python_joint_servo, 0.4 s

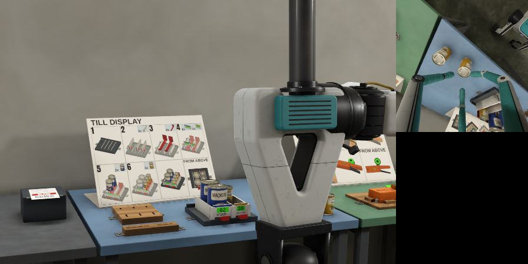R joints 96 99 -88 134 -99 73 122, 401 -354 915, 38 4 -92, -6 100 2, 47, tips 0 -30 199, 26 15 199, -25 15 200. Torso joints 292. Base. Camera -892 672 1298, 88 -45 -14, -45 -89 2
arm.servo_j([1.679, 1.736, -1.532, 2.333, -1.729, 1.272, 2.132])
arm.gripper.move(0.047)
arm.move_thumb(0.000, -0.030, 0.199)
arm.move_index(0.026, 0.015, 0.199)
arm.move_middle(-0.025, 0.015, 0.200)
torso.move(0.292)
base.move(0.000, 0.000, 0.000)

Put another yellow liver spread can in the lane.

arm.servo_j([1.683, 1.742, -1.552, 2.336, -1.741, 1.261, 2.131])
arm.move_thumb(0.000, -0.029, 0.199)
arm.move_index(0.027, 0.016, 0.199)
arm.move_middle(-0.026, 0.016, 0.199)
